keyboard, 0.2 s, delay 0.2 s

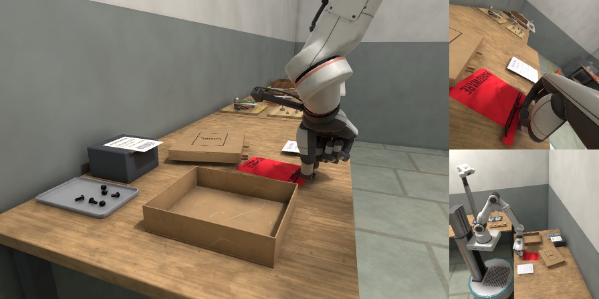R 204 278 620, 0 100 7, 54 -5 84, 0, tips 25 57 154, 26 76 156, 9 64 89, -15 61 79, -31 59 72. Base. Camera 283, 0 33 95, 100 -1 0

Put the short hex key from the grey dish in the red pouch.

> a7 f1 w1 j1
